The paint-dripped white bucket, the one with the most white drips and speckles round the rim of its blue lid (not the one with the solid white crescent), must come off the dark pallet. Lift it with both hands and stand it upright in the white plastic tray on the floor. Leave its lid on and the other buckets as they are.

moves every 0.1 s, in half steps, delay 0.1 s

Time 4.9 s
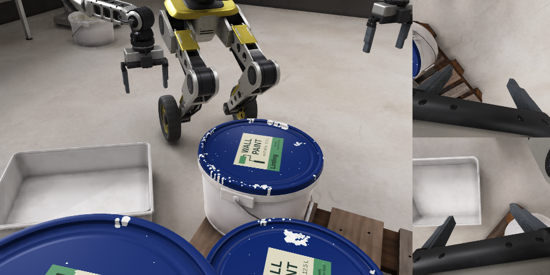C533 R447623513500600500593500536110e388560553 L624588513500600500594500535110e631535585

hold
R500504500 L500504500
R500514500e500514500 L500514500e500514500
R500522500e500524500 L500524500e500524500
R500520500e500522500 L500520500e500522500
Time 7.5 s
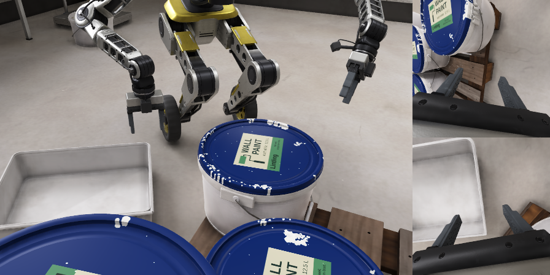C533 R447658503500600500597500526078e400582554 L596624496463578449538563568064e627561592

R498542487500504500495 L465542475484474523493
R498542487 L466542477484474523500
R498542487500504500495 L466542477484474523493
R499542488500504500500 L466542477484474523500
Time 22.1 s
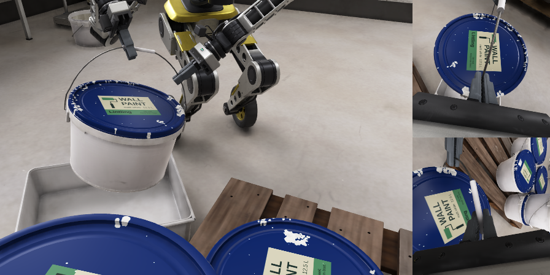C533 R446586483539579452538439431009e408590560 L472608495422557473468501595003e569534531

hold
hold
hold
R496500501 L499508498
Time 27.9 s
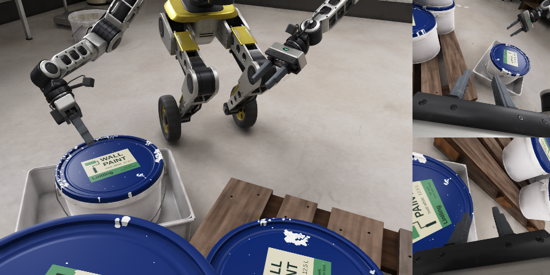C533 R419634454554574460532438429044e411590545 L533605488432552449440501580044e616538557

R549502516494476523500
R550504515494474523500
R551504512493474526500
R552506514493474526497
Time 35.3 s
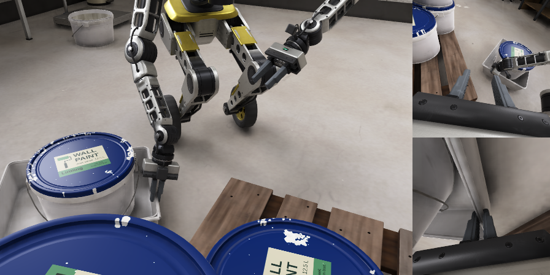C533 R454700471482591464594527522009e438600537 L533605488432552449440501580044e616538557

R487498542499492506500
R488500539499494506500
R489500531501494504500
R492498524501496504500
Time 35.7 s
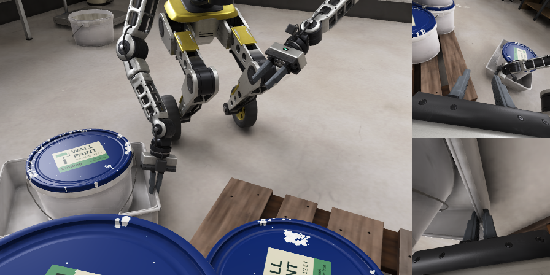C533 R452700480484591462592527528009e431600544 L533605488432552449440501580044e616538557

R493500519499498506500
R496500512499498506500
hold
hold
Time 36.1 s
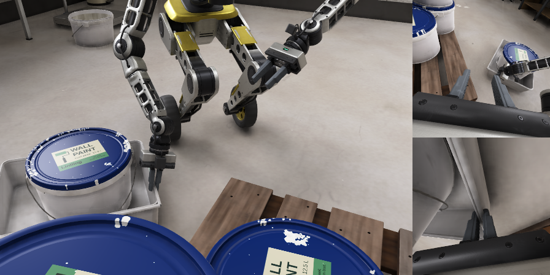C533 R451700482485591462592527530009e429600545 L533605488432552449440501580044e616538557

hold
R494500499501502504500
R494500494501504504500
R492500484499506506500
R491498472499508506500
R491500472499508506500
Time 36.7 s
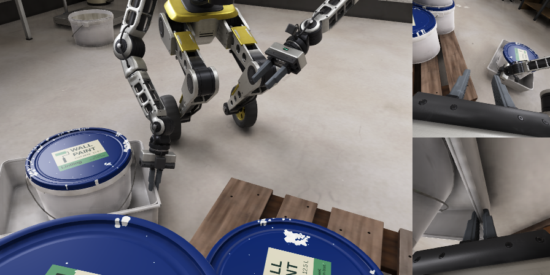C533 R451700480484592463592527527009e431600543 L533605488432552449440501580044e616538557

R495500482499506506528
R497500488
R501500494
hold
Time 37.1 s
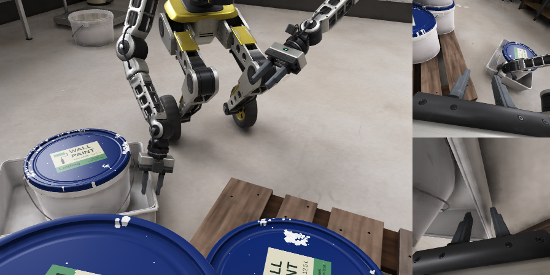C533 R450700477482591463593528524037e433600542 L533605488432552449440501580044e616538557

hold
R501496502
R503488505
R505474511
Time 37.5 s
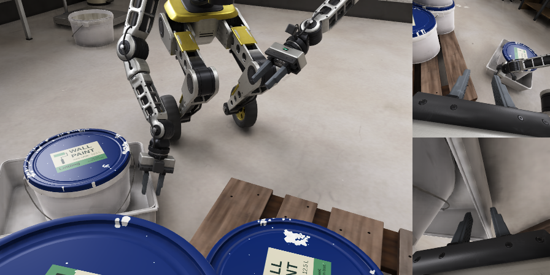C533 R450700477481591463593529524037e432600542 L533605488432552449440501580044e616538557

R508458516500500500503
R510446519e454486514
R511438517
R510430508
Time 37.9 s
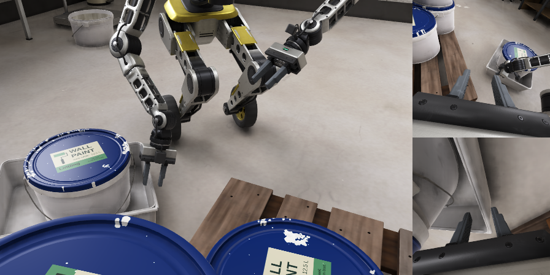C533 R452690481481591463593529524040e423597546 L533605488432552449440501580044e616538557

R511422498
R509416489
R509412485
R507410486
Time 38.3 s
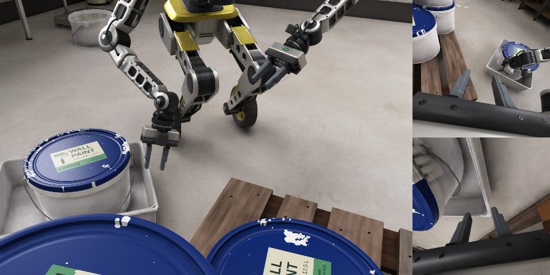C533 R454672480481591463593529524040e415593545 L533605488432552449440501580044e616538557

R507410486
R508414483
R509422485
R505440489
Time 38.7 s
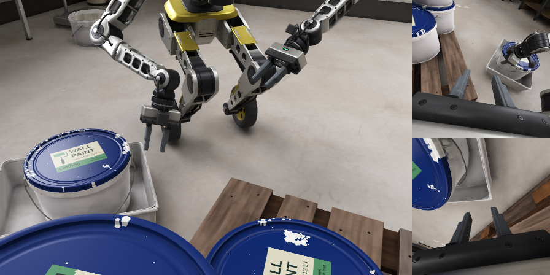C533 R456653477481591463593529524040e411589542 L533605488432552449440501580044e616538557

R503462493e493486486
R501482494
hold
hold
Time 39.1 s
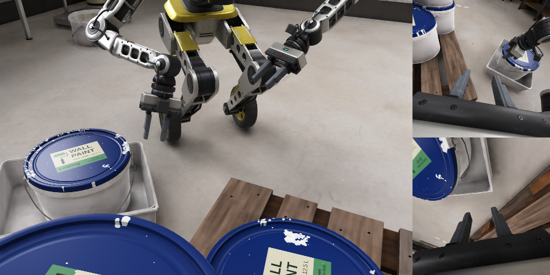C533 R456646476481591463593529524040e410587540 L533605488432552449440501580044e616538557

hold
hold
hold
hold
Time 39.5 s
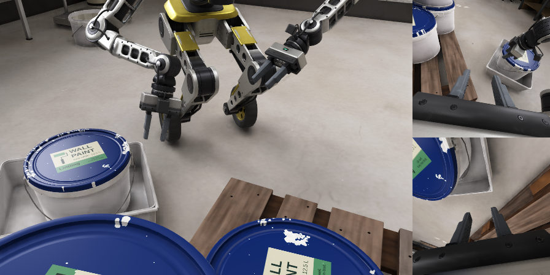C533 R456646476481591463593529524040e410587540 L533605488432552449440501580044e616538557

hold
hold
hold
hold
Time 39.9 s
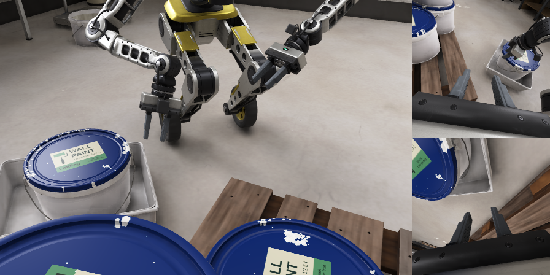C533 R456646476481591463593529524040e410587540 L533605488432552449440501580044e616538557

done
